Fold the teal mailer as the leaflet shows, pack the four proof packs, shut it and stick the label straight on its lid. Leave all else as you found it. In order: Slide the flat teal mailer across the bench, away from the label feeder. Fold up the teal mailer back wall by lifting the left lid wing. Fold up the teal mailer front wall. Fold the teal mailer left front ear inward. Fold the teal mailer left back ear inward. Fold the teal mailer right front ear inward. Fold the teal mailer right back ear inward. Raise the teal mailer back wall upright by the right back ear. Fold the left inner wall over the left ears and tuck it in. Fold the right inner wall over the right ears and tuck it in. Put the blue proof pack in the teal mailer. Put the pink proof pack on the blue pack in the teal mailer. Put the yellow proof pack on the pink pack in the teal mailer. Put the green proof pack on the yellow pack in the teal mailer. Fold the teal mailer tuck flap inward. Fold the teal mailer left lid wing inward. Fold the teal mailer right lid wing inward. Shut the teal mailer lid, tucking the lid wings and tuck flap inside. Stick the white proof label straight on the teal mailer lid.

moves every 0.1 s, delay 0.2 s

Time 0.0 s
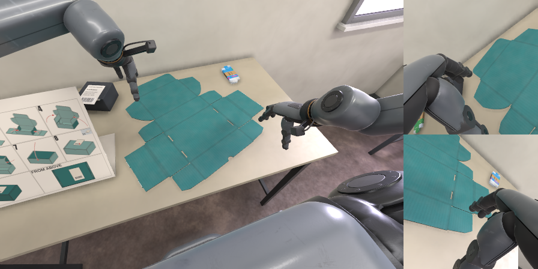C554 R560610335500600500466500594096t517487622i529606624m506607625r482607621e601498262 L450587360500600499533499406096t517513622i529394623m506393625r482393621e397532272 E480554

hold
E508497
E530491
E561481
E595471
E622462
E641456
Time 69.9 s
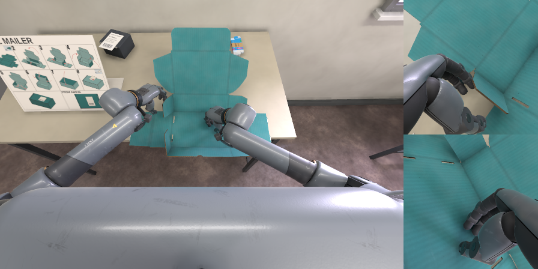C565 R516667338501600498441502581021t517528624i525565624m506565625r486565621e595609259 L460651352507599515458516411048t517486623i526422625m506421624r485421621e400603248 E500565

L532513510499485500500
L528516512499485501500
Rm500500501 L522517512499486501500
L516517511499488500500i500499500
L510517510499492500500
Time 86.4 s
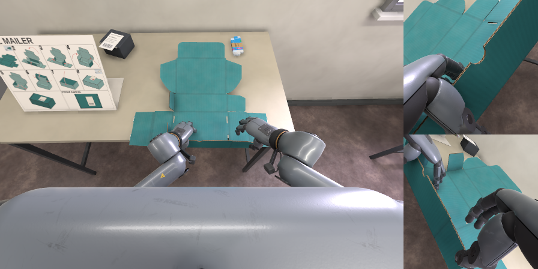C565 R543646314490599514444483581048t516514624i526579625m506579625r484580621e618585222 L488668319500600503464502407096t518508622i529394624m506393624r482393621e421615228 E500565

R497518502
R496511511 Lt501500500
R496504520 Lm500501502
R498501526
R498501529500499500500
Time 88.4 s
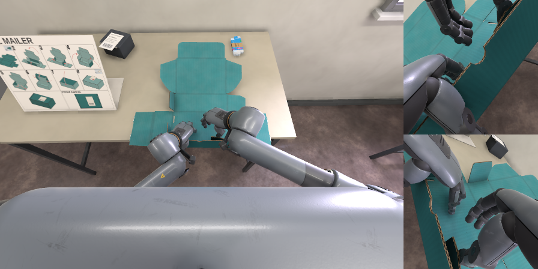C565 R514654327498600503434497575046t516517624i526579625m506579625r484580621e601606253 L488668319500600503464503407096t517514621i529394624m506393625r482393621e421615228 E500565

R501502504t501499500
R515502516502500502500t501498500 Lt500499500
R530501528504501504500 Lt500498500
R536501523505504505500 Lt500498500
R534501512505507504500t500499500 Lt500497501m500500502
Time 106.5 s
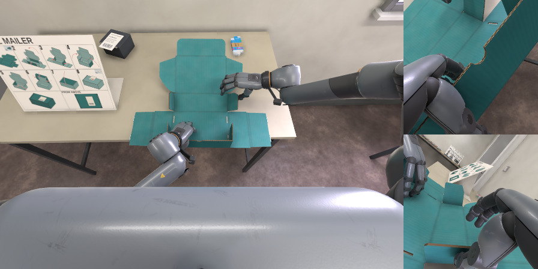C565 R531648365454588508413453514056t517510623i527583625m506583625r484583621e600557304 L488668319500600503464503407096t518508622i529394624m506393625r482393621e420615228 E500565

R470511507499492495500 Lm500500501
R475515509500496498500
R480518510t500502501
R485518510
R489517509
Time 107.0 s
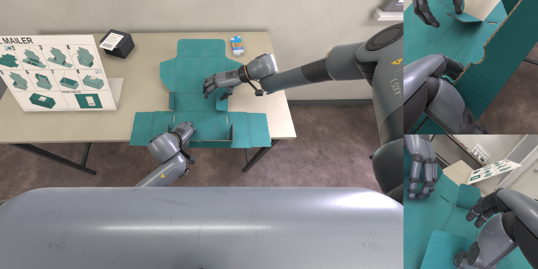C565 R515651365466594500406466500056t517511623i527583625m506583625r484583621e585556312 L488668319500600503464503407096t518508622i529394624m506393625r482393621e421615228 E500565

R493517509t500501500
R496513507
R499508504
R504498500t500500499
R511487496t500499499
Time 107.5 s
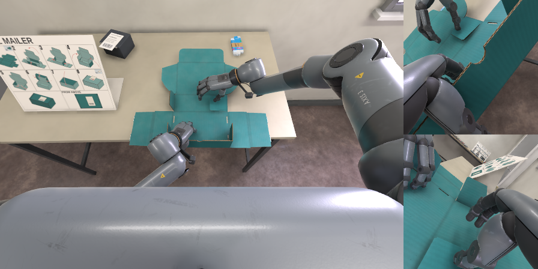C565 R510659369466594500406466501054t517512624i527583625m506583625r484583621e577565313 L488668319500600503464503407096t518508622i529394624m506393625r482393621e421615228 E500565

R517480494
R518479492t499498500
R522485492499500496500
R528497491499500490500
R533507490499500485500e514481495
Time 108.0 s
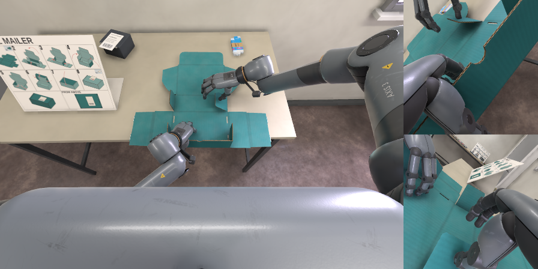C565 R515652366466594501406466501055t517511623i527583625m506583625r484583621e585557312 L488668319500600503464503407096t518508622i529394624m506393625r482393621e420615228 E500565

R534510490499500484500e514487494
R527507494499500488500e510490495
R513504498499500494500e504495498
R503502501e501498499
hold
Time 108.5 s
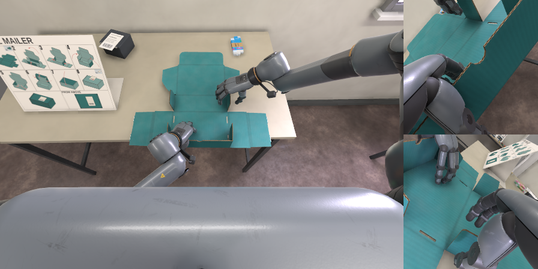C565 R532653360488599501401488501056t516510623i527583625m506583625r484583621e593547309 L488668319500600503464503407096t518508622i529394624m506393625r482393621e420615228 E500565

hold
hold
Lm500501501
hold
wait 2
Lm500501502
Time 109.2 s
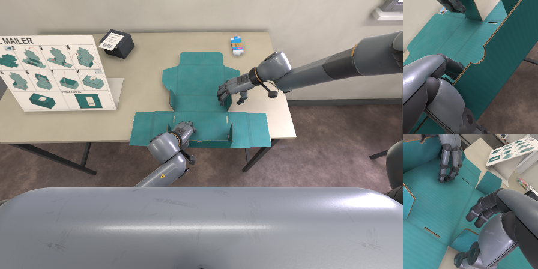C565 R533653359490599500401490501056t516510623i527583625m506583625r484583621e594547309 L488668319500600502464502407096t518508622i529394624m506393624r482393621e421615228 E500565

hold
hold
hold
hold
hold
Lm500501503
hold
hold
hold
hold
hold
hold
hold
Lm500501501
hold
hold
hold
hold
Lm500501502
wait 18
Lt499500500
hold
hold
hold
hold
hold
hold
hold
Lt501500500
hold
hold
hold
hold
hold
hold
hold
hold
hold
hold
hold
Lt499500500
hold
hold
hold
hold
hold
hold
hold
hold
Lt501500500
hold
Lm500501503
hold
hold
hold
Lt499500500m500501501
hold
hold
Lm500501501
R500502505t500505500i500495500m500495500r500495500
R500503510
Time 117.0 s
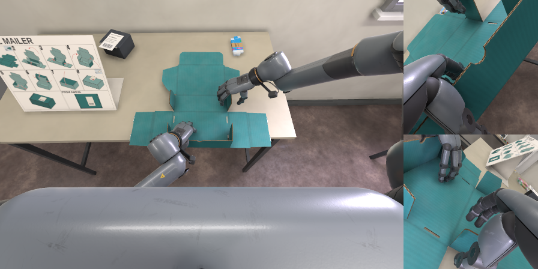C565 R533653359489599500401489501056t516510623i527583625m506583625r484583621e594547309 L488668319500600503464503407096t517509622i529394624m506393625r482393621e421615228 E500565

R500503511t500505500i500495500m500495500r500495500
Rt500504500i500495500m500495500r500495500
Rt500504500i500495500m500495500r500495500
R500502502t500504500i499494500m500495500r500495500
Rt500504500i499494500m500495500r500494500
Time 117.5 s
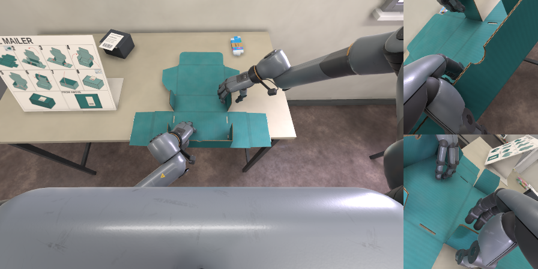C565 R533653362489599500401489501043t517516623i526576625m506576625r485577621e592548310 L488668319500600503464503407096t517508622i529394624m506393624r482393621e421615228 E500565

Rt500504500i499494500m500495500r500494500
Rt500504500i499494500m500495500r501494500
Rt500504500i499494500m500495500r501494500
Rt500504500i499494500m500495500r501494500
Rt500504500i499494500m500495500r501494500
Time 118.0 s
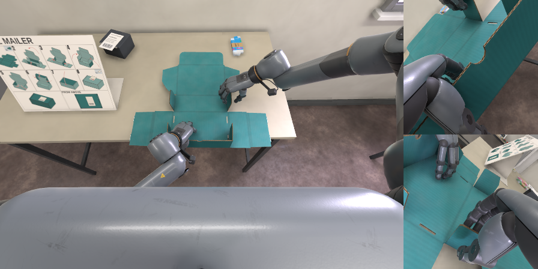C565 R533653362489599500401489501029t517522624i525567625m506568625r486568621e592549310 L488668319500600503464502407096t517508622i529394624m506393624r482393621e421615228 E500565

Rt500505500i499494500m500495500r501494500
Rt500505500i499494500m500495500r501494500
Rt500505500i499493500m500495500r501494500
Rt500505500i499493500m500495500r501494499
Rt500505500m500495500r501494499 Lt501500500
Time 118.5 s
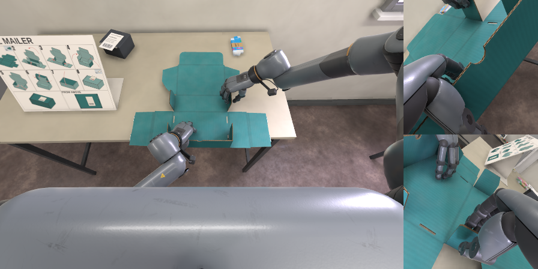C565 R533653362489599500401489501014t517528624i524558625m506560625r486558621e592549310 L488668319500600503464502407096t517508622i529394624m506393624r482393621e421615228 E500565

Rt500505500m500495500
Rt500505500i500498499m500495500 Lm500502502
Rt500505500
Rt501506498i500495498m500499499r500495500
Rt502516494i499489496m500497497r500498499 Lt499500500
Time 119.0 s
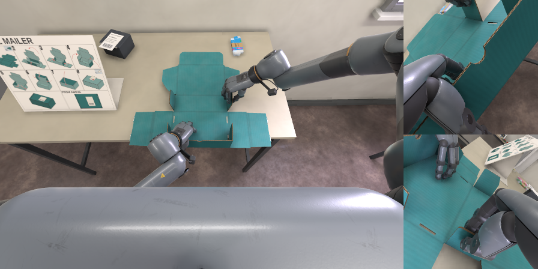C565 R533653362489599500401489501001t517535624i524552625m506553625r487552621e592549310 L488668319500600503464502407096t518508622i529394624m506393624r482393621e421615228 E500565

Rt503525489i499483493m500494496r500496498
Rt503527488i499483493r500495498
Rt504527488i499482492m500494497r500496498
hold
Rr500495498
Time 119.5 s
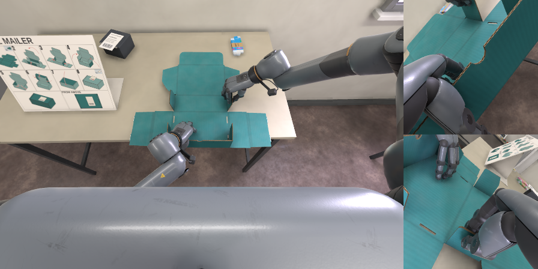C565 R533653362489599500401489501000t516537623i524550625m506551623r487551621e592549310 L488668319500600503464502407096t518509622i529394624m506393624r482393621e421615228 E500565

Rr500496498
hold
R501502496503500499500
R500502490506500498500
R500502486507500498500
R500502485507500498500
R500504484507500498500
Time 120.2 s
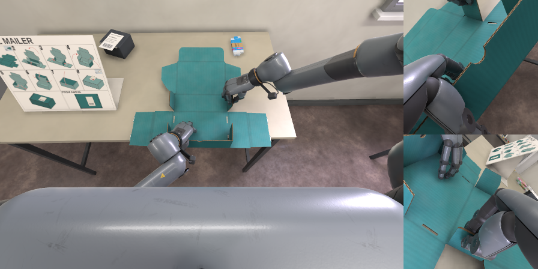C565 R533653359491599507400491500000t516536623i524550625m506551623r487551620e595547308 L488668319500600503464502407096t517509622i529394624m506393624r482393621e421615228 E500565

R499506484507500499500
R499507483507500499500
R499508483507501498500m500496499r500497499
R499510484506501498500 Lm500502503
R500511485506501499500
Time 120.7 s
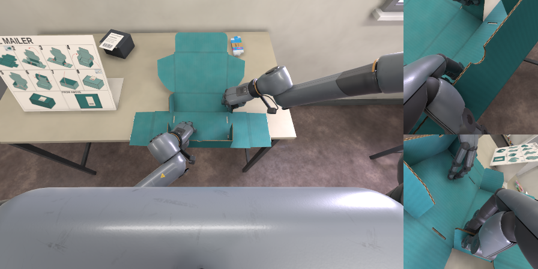C565 R532654352494597523400494499000t515536623i524550625m506551623r487551620e604548301 L488668319500600503464503407096t517509622i529394624m506393624r482393621e421615228 E500565

R500513485506500499500
R500513486506501498500 Lm500501502
R499514488506501498500
R499515488506501499500t507527488
R500516489506501499500 Lm500501501
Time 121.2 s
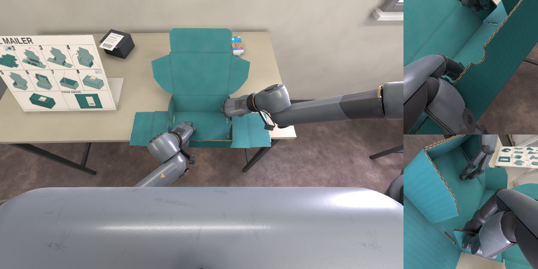C565 R532658346498593537400498500000t515537623i524550625m506551623r487551620e612556293 L488668319500600503464503407096t517509622i529394624m506393625r482393621e421615228 E500565

R500516490507501499500
R499512492508501499500
R499509494509500500500
R499506496509500501500t508527488
R499506496510501501500
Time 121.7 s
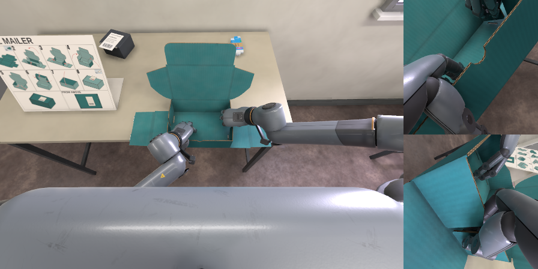C565 R532662342501585552400501501000t515537623i524550625m506551623r487551620e616570281 L488668319500600503464503407096t517509622i529394624m506393625r482393621e421615228 E500565

R495505497509501502500
R491505498508501503500
R489504499508502504500
R489504500508502504500
R489504501507502504500
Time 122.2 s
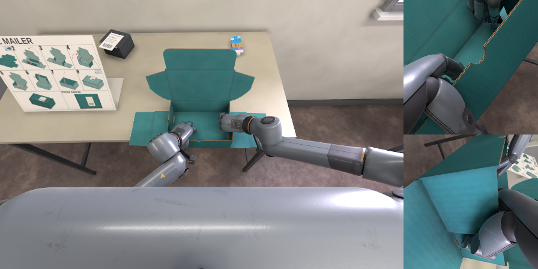C565 R530664342500575567400498502000t516537623i524550625m506551624r487550620e616585266 L488668319500600503464503407096t517509622i529394624m506393625r482393621e420615228 E500565

R490504502507503503500
R490504502506503502500
R491505502506502501500
R492506503505503501500 Lt500503500
R493507502503503501500 Lt500504500
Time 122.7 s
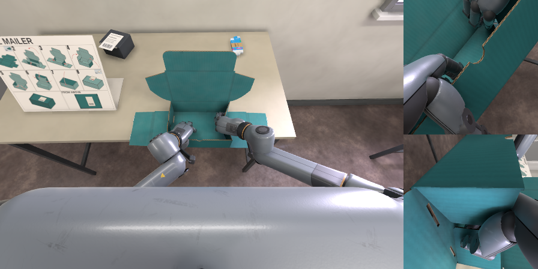C565 R526664343501566575401492508000t517536623i524551625m506550623r487549619e608600251 L488668319500600503464502407096t517508622i529394624m506393624r482393621e420615228 E500565

R494507502502501500500m500499499 Lm500501502
R494506502502500500500t503528488m500496497
Lt500501500
R495506502
hold
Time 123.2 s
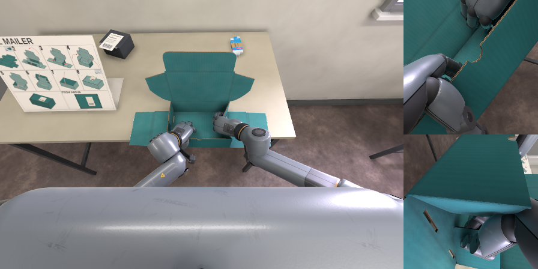C565 R525665343504565576401492512000t517536623i524551625m506549623r487548619e605604249 L487668319500600503465502406096t517512622i529394624m506393625r482393621e420615229 E500565

hold
L497496497497502500500
L496479494502504498500
L497463496507505496500m500502500
L496460494509505495500m500500499
L494467493511505494500
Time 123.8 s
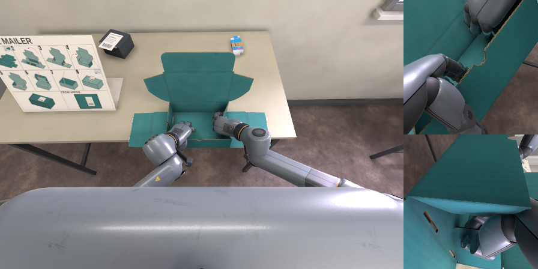C566 R525664342504565576401492512000t517536623i524551625m506550623r487549619e605603248 L487662317502600506461507408096t517513622i529394624m506394626r482393621e418614225 E500565

L492475493513505494500m500499499
L491480493514505493500
L488482492513505492500
L475490488511504493500
L462498485509503495500
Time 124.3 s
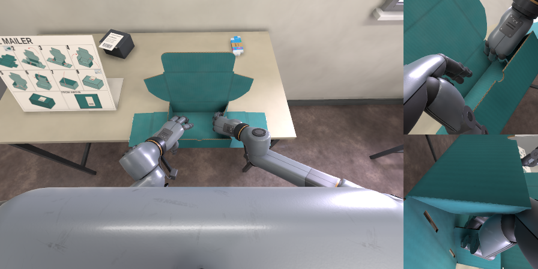C565 R525664342504565576401492512000t517536623i524551625m506550623r487549619e605603248 L484646313515595528456532416096t517513622i529394624m506393625r482393621e410605213 E500565

L455503484508503495500
L454504484508504495500
L454504484508503495500
L455506485508502495500
L461518487507501496500
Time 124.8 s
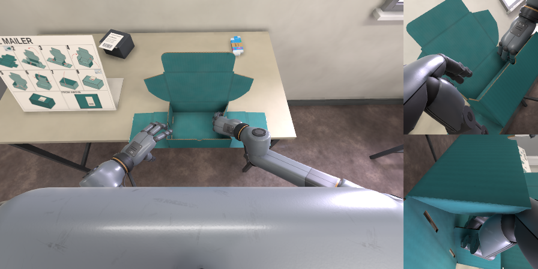C565 R525664343504565576401492512000t517536623i524551625m506550623r487549619e605603248 L463644305527586543454550427096t517513622i529394624m506393625r482393621e403587195 E500565

L467530490505500497500
L470536492505499497500
L471537492505498497500
L471537492505498497500
L471537492505499497500
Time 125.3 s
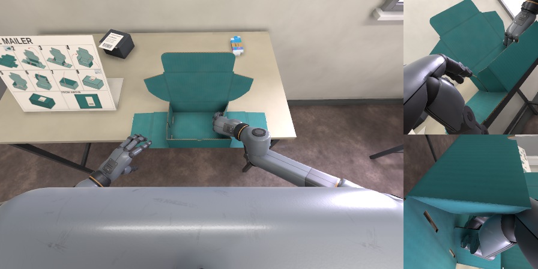C565 R525664342504565576401492512000t517536623i524551625m506550623r487549619e605603248 L445656299533578553458562434096t517513622i529394624m506393625r482393621e407584189 E500565

L471537492505499496500
L473534492504499497500
L483521496502499498500
hold
L499501501
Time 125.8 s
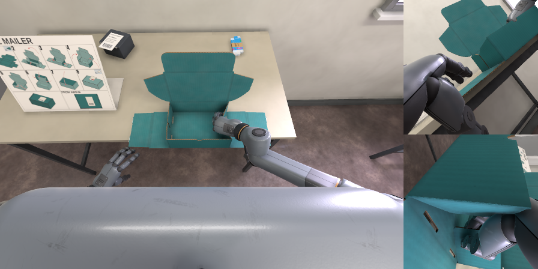C565 R525664342504565576401492512000t517536623i524551625m506550623r487549619e605603248 L431674294536571561463571439096t517513622i529394624m506393625r482393621e411593194 E500565

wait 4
L499501501
hold
hold
hold
R497504502504500500500 L502516503505499497500
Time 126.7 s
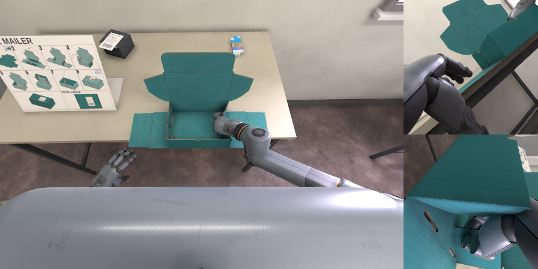C565 R525664343504565576401492512000t517536623i524551625m506550623r487549619e605603248 L430674294536571561464571439096t517513622i529394624m506393625r482393621e410594195 E500565

R497502501505500500500 L504531504511497494500
R497500501505500500500 L506537505513496493500
R496499502505499500500 L506534507512496493500
R497499502505500500500 L506522514510498494500
L506509522507500496500
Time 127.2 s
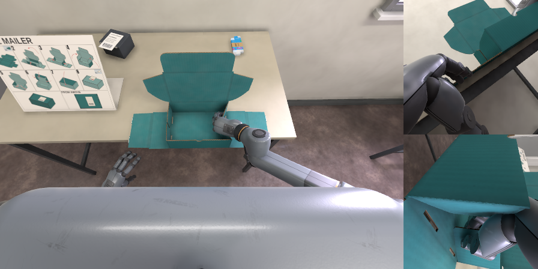C566 R525664342504563577401492512000t517536623i524551625m506550623r487549620e605604246 L432686296539557572473582450096t517513622i529394624m506393625r482393621e417605204 E500565

L506502526506500498500
L506499525505500497500
L504492517505500497500
L503485509506500497500
L502480505506500497500
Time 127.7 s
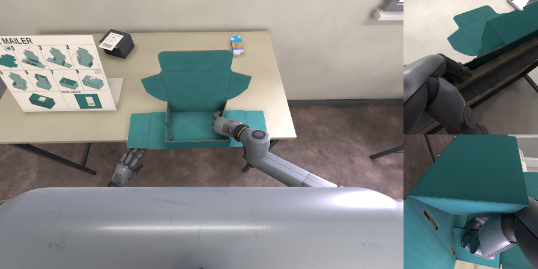C566 R524663342504561579401491512000t517537623i524550625m506551623r487550620e603606243 L435689307542543580480590461096t517513622i529394624m506393625r482393621e423615222 E500565

L501480505505500497500
L501484509503502498500m500499499
L501488513501504499500
L500489515501505500500m500498499
L500491514500504500500
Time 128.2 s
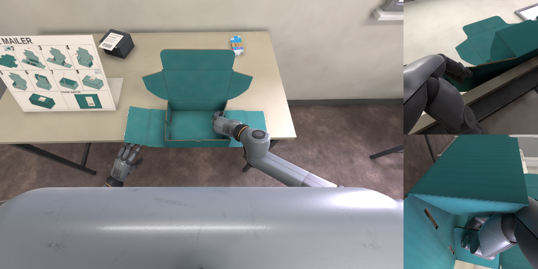C566 R524663343504561579401491512000t517537623i524551625m506550623r487550620e603606243 L436679311545535582483594470096t517513622i529394624m506394625r482393621e422614221 E500565

L501494509500503500500
L501498503500501500500i500498499m500499500
L500500500
L500500500
hold
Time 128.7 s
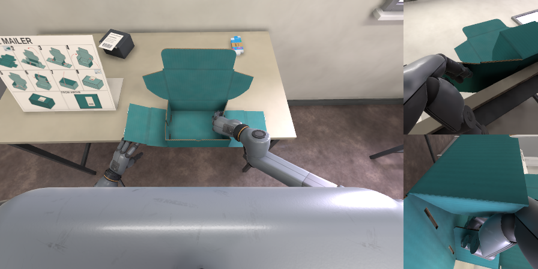C566 R524663342504561579401491512000t517537623i524551625m506550623r487550620e603606243 L437676316549534580482594471096t517513622i529396624m506392624r482393621e419614223 E500565

L500498501499501501500t500498501i500501501m500503501r500503500
R499501500503499499500 L498489503496506503500t500492502i499507501m500509501r501508500
R499500500t504526488m500494497r500497499 L496479504493511505500t500489501i499511500m500512500r501511500
R498499500504500500500 L496473505492513506500t500487501i499511500m500511500r501511500
R498499500504500500500 L498473505492513507500i499509499m500511499r501511500
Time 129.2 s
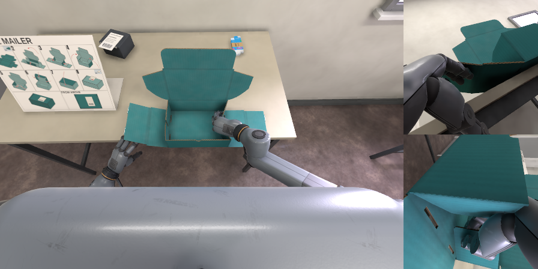C566 R524663342504561579401492511000t517537623i524551625m506550623r487550620e603606243 L436673316553539576478592468092t517509623i528402625m506399625r483399621e417612221 E500565

L501475506493513507500i499510500m500512500r501511500
L504478507493513507500t499496499i500504500m500510500r501510500
L506479507494512508500t499491499i500504500m500505500r500504500
L506479507494512508500t500497500i500502500m500501500r500503500
L506479507494513508500t501485499i499510499m500504499
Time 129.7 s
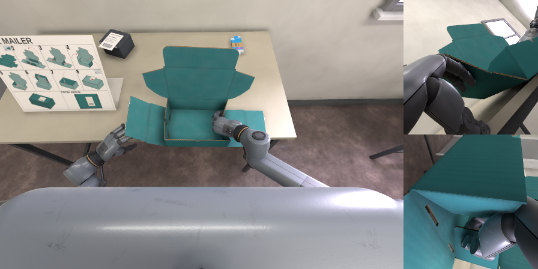C566 R524662342504559581401491511000t517537623i524551625m506550623r487549620e601607240 L437660319562556555458583464063t517496624i527416625m506416625r484416621e401601219 E500565

Rt503526489r500496498 L507479507494512508500t502470495i499517497m500511498
L509482507495511507500t502466493i499517497m500511498
L512484507496511507500t499508501i501491501m500496501e487487518
L514486508497511507500m500490502e488488520
L514485508497511507500m500489502e488487522
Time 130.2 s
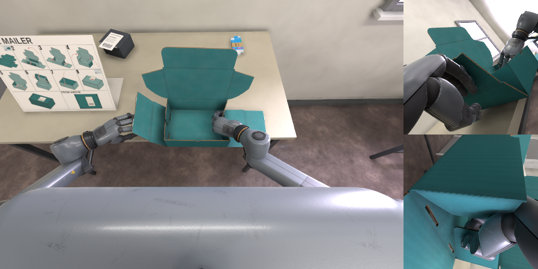C566 R524662342504559581401491511000t517536623i524550625m506550623r487549620e601607240 L441650321563570534439572467016t518463619i525435622m506427623r484417621e389590226 E500565

L513485508496511507500m500496500
L513486507497510506500i500497500m500500499
L508492504498506504500i500497500m500501500
L503497501
hold
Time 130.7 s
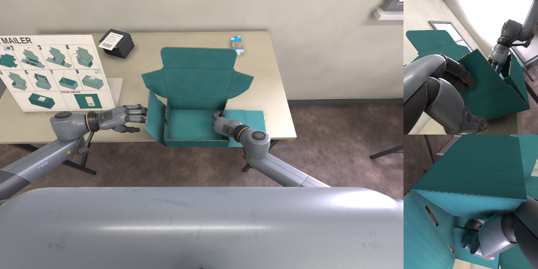C566 R524662342504559581401491511000t517536623i524550625m506550623r487549620e601607240 L448643325559579518425562477053t516488624i527419625m506417624r484417621e383583238 E500565

Lm500501500
hold
Ri499483493
hold
L501499500
hold
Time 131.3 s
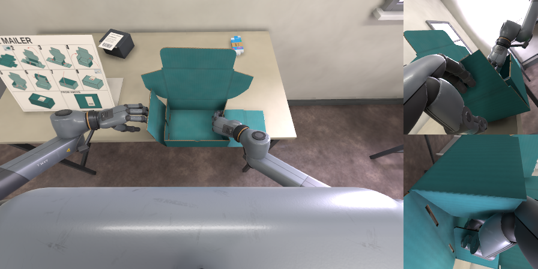C566 R524662342504559581401491511000t517536623i524550625m506550623r487549620e601607240 L448643325559579517424561477054t516488624i527418625m506418625r484417621e382582239 E500565

hold
hold
L510499504500505502500t500496500i500504500m500505500r500505500
L520497507500510504500i500505500
L524496510499512505500t500499500i500501500m500501500r500505500
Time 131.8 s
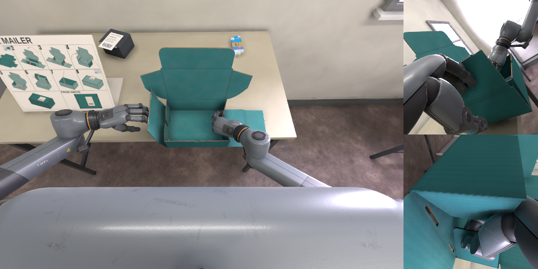C566 R524662342504559581401492511000t516536623i524550625m506550623r487549620e601607241 L449642325559579517424561477053t516488624i527418625m506418625r484417621e382582239 E500565

L524496510499512505500t501490498i500505499m500502499
L524499508499510505500t502480496i499510498m500505498
L522503506499507505500t502476495i499513498m500507499
L522505505499506504500t499507501i500497501m500498501
L522507505500505504500t499515503m500495502
